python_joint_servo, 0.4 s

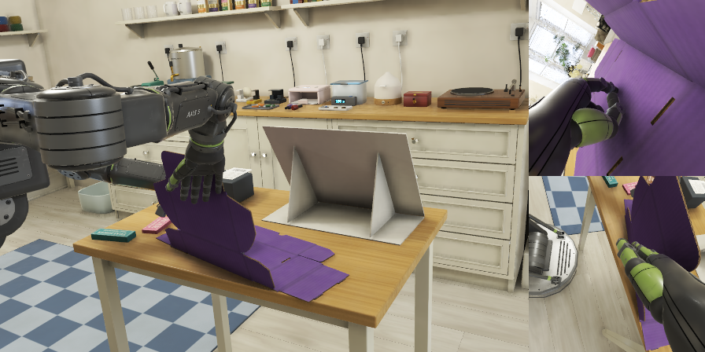R joints 74 96 -77 125 109 -73 -33, 273 -343 1011, -26 -15 -95, 43 87 -26, 31, tips 55 104 74, 27 145 95, 4 153 102, -18 145 98, -40 124 80. L joints 48 5 -70 54 102 -37 -89, 504 -134 794, 26 -35 -90, 15 94 -32, 0, tips 33 -78 94, 29 -110 121, 5 -40 64, -10 -38 59, -22 -38 54. Torso joints 474. Base. Camera -178 -1097 1335, 61 74 -29, 75 -66 -8
right.servo_j([1.292, 1.677, -1.349, 2.189, 1.907, -1.270, -0.582])
right.gripper.move(0.031)
right.move_thumb(0.055, 0.104, 0.074)
right.move_index(0.027, 0.145, 0.095)
right.move_middle(0.004, 0.153, 0.102)
right.move_ring(-0.018, 0.145, 0.098)
right.move_little(-0.040, 0.124, 0.080)
left.servo_j([0.834, 0.085, -1.228, 0.941, 1.782, -0.645, -1.552])
left.gripper.move(0.000)
left.move_thumb(0.033, -0.078, 0.094)
left.move_index(0.029, -0.110, 0.121)
left.move_middle(0.005, -0.040, 0.064)
left.move_ring(-0.010, -0.038, 0.059)
left.move_little(-0.022, -0.038, 0.054)
torso.move(0.474)
base.move(0.000, 0.000, 0.000)

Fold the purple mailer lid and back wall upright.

right.servo_j([1.196, 1.835, -1.494, 2.185, 1.990, -1.172, -1.004])
right.gripper.move(0.030)
right.move_middle(0.005, 0.154, 0.102)
right.move_ring(-0.018, 0.145, 0.097)
right.move_little(-0.041, 0.125, 0.081)
left.servo_j([0.841, 0.077, -1.251, 0.927, 1.756, -0.637, -1.531])
left.move_index(0.030, -0.101, 0.124)
left.move_little(-0.022, -0.037, 0.054)
